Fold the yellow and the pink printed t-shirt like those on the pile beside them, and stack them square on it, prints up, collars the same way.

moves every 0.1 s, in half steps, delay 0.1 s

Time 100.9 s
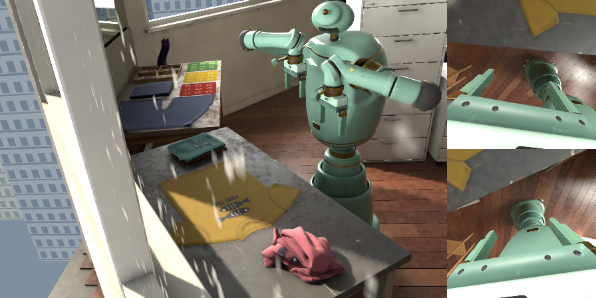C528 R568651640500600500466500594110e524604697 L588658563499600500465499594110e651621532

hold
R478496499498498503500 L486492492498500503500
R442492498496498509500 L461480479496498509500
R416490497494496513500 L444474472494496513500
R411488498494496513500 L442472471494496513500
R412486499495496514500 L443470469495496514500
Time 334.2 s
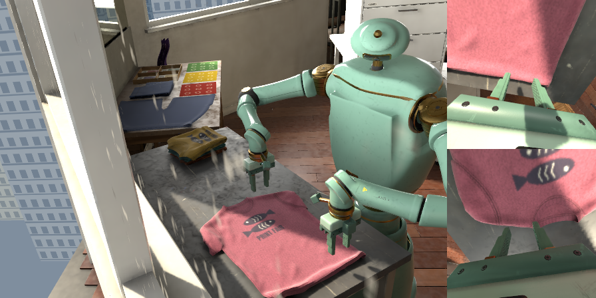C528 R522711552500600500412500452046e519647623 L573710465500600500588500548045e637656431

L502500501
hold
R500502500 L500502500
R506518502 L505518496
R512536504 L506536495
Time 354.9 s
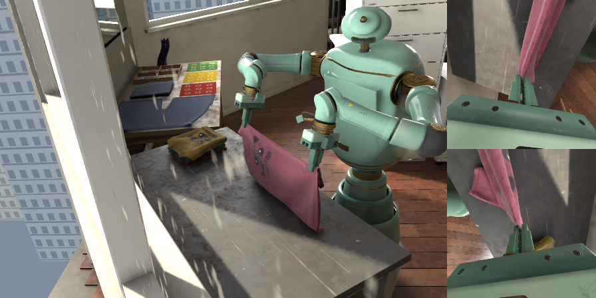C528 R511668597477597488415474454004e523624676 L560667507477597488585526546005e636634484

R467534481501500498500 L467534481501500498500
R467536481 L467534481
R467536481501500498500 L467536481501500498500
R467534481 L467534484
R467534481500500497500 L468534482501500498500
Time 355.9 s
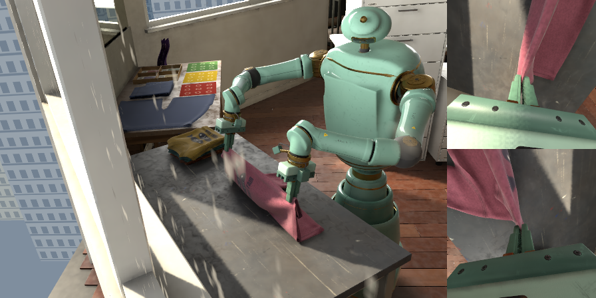C528 R492689587482598491414480453004e523637662 L541687497482598491586520547005e623646491

R483518490500500500500 L481518492500500500500
R495504497 L494504498
hold
hold
hold
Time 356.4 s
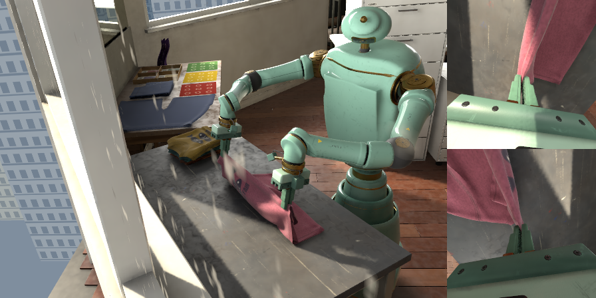C528 R489692585482598491414480453004e524640658 L538691495482598491586520547005e619648494

hold
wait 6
R502498501 L502498501
R503498502 L503498502 B501500500
R507498505 L507498505 B503500500
R510500507 L511500505 B505500500
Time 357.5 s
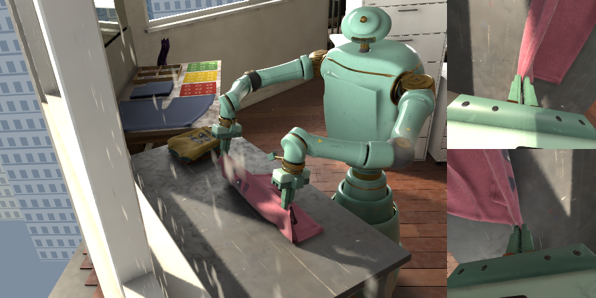C528 R489692585482598491414480453004e523640658 L538691495482598491586520547005e619648493

R513500509 L511500508 B507501500
R515500510 L515498510 B509501500
R516500512 L517498510 B510501500
R520500514 L520500514 B511501500
R521498515 L521498515 B512501500
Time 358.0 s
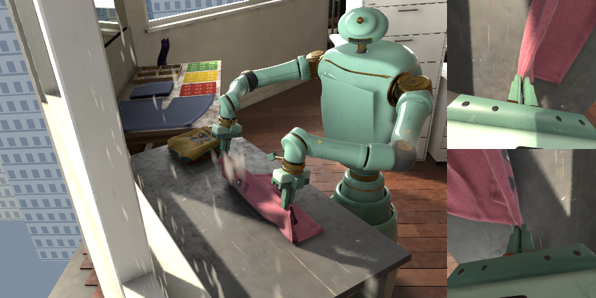C528 R489692585482598491414480453004e520640660 L538691495482598491586520547005e619648490

R523498516 L523498516 B513502500
R524498517 L524498517 B514502500
R527500517 L524500517 B515501500
R526500519 L526500519 B516501500
R526500519 L528500520 B516502500
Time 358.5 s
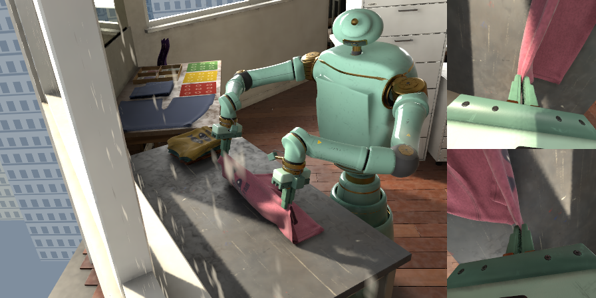C528 R489692585482598490414480453004e514640662 L538691495482598491586520547005e617648483

R528498520 L529500518 B516502500
R531498519 L529498518 B516502500
R527500521 L528498520 B517502500
R528500520 L528498520 B517502500
R526500519 L527500517 B516502500
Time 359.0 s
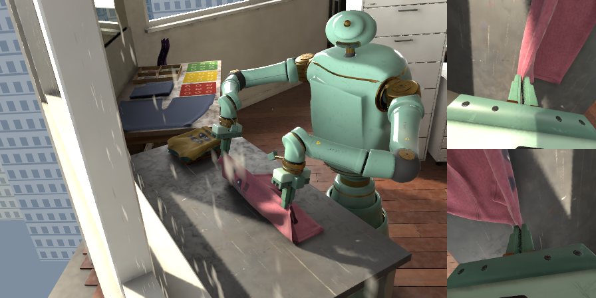C528 R489692585482598490414480453004e507639663 L538691495482598491586520547005e615648476

R526498519 L527498517 B515501500
R524498517 L524498517 B514501500
R523498516 L523498516 B513502500
R520500514 L520500514 B512502499
R521498512 L519498511 B511501500
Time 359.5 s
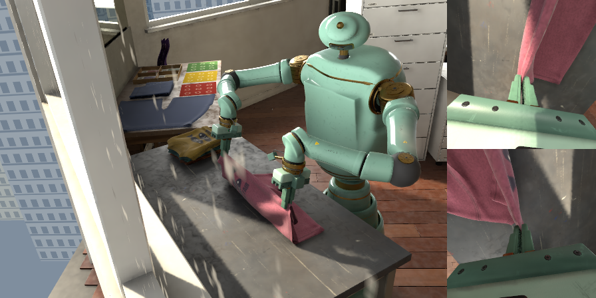C528 R489692585482598490414480453004e501639663 L538691495482598491586520547005e613647470

R518500513 L516498512 B510501500
R514500512 L515498510 B509501500
R511500508 L513500509 B507501500
R508498506e502506501 L510500507 B505500500
R507498505 L508498506 B503500500
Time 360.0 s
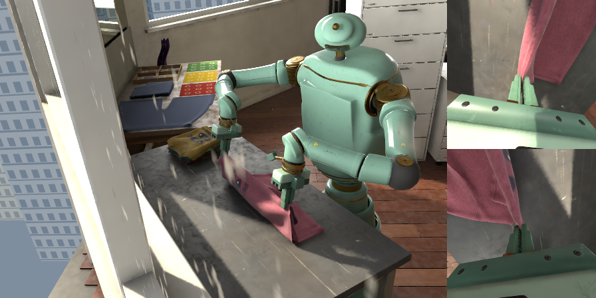C528 R489692585482598490414480453004e498639663 L538691495482598491586520547005e611647466

R505500503
hold
hold
hold
hold
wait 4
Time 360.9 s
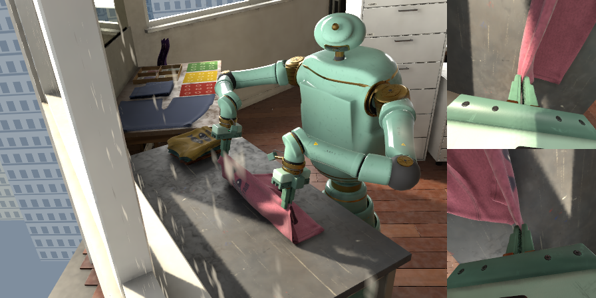C528 R489692585483598490414480453004e497639663 L538691495482598491586520547005e610647465

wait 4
R489510495502500497500 L489512495502500497500
R478522489503500492500 L479524488503500492500
R474530484504500491500 L473530486504500491500
R473528486506500492500 L473528486504500491500
R475526487506500492500 L475526487504500491500
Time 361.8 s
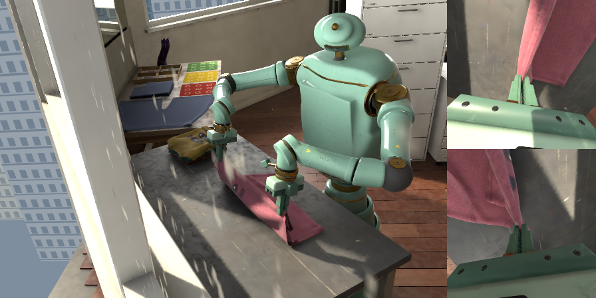C528 R485697583488599493413486453004e497642660 L533696493488599494587514547005e607649467

R473526486504500491500 L475528487504500491500
R473528486504500491500 L475528487504500491500
R474526484504500491500 L475528487506500492500
R474526484505500493500 L476526485505500493500
R475526487505500493500 L476526485503500492500
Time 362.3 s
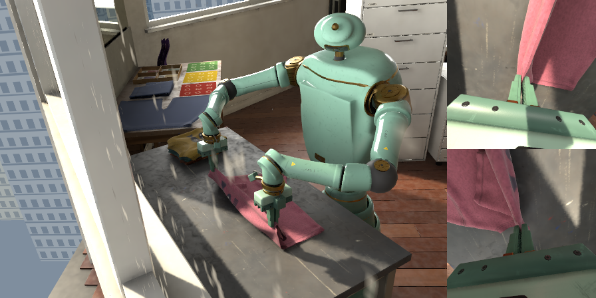C528 R477705579497600498412497452004e496645651 L526704489497600499588503548005e599652471

R476526488504500491500 L476526488504500491500
R481526489505500489500 L480526491505500489500
R483526490505500489500 L483526490505500489500
R483526490505500489500 L483526490505500489500
R483526490507500490500 L483524490505500489500
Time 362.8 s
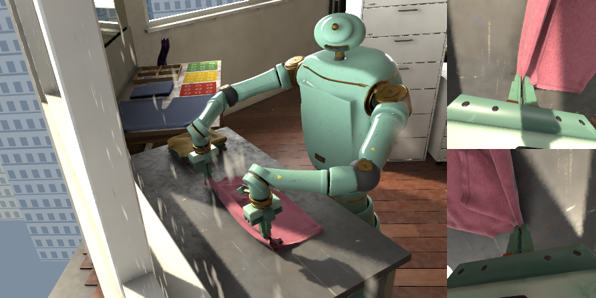C528 R472713576507600503412508452004e497649641 L520712486508600504588491547005e590654477

R483526490507500490500 L483524490505500489500
R481526489505500489500 L483526490504500491500
R483524490504500491500 L483524493504500491500
R492514494503500495500 L489514495
hold
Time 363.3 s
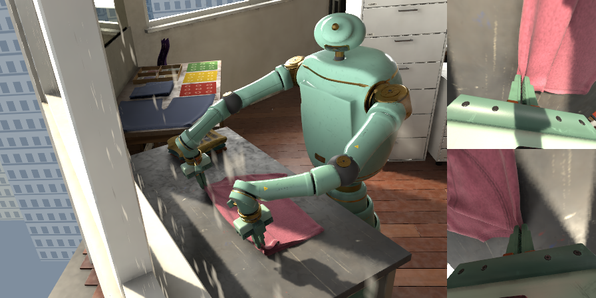C528 R467720573518598509414520453004e500651626 L516718483518598510586480546005e578655487

hold
hold
hold
hold
R494498498499500502513 L497498498499500502511
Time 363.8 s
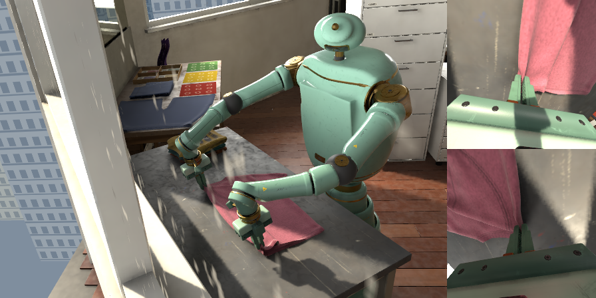C528 R467720573517598509414520453004e501651625 L515719483517598509586480547005e577655488

R491496496498500503529 L491496496500500503527
R490494493498500503500 L489496495499500504500
R489496495498500503517 L489496495497500505517
R487496494499500504500 L487494494
R490492493498500506500 L489490495497500505500
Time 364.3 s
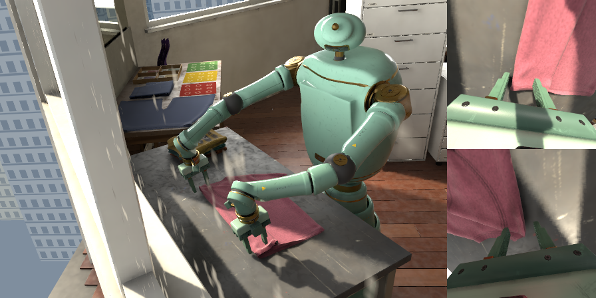C528 R464719572515599508413517453050e501651623 L513718482515599508587484547049e576655489

R495472497495500511500 L494472498495500511500
R503450502492500514500 L503452500491500516500
R507438507490500517500 L506438502490500517500
R511438505491500516500 L511438505491500516500
R535444505494500508500 L528444515496500509500
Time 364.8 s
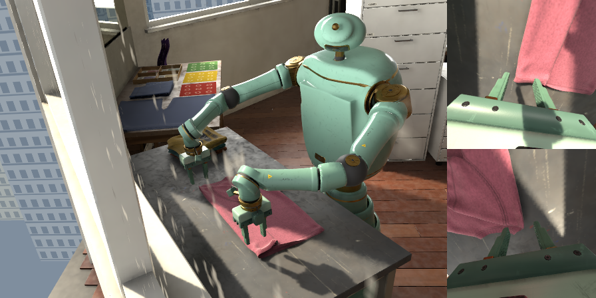C528 R464709572502600501412503452050e498647632 L512707481503600501588497548049e582652482

R561448507499500502497 L550448526
R576446510500500500497 L562448534
R579446510 L563446535501500498497
R576448510 L562448534
R577448508502500497500 L563448532
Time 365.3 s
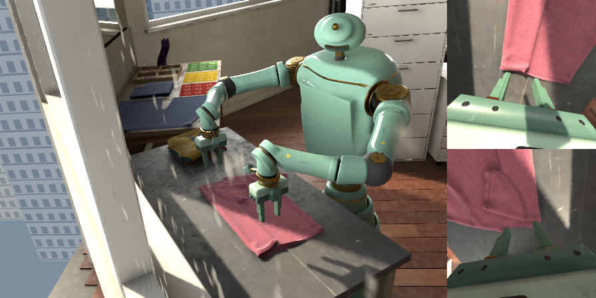C528 R480694573499600499412498452047e495640644 L526693489499600499588501548046e595646471

R577448508 L563448532
R577452508 L563450535
R582470509 L567470537
R586490510 L571488538
R589500509 L573498539
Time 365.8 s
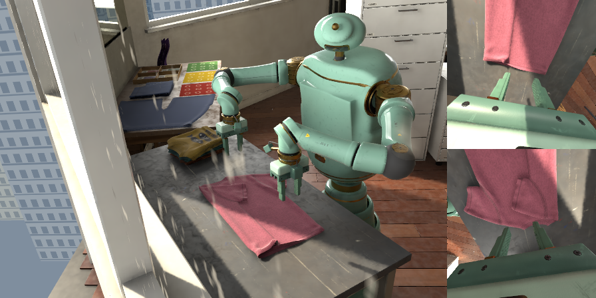C528 R501683575499600499412499453047e494631648 L543682498499600499588501547046e606638465

R585500509 L568500536
R553500505 L543500523
R519500501
hold
hold
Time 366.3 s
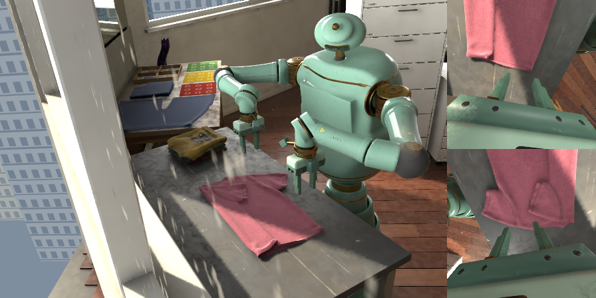C528 R515683576500600499412500452047e494629646 L554682504500600499588500547046e613636463

R529524508 L510524503500500500497
R554550517502500501497 L520548502500500500495
R565560519 L523558502
R566558518 L520558502
R563558518 L520558502
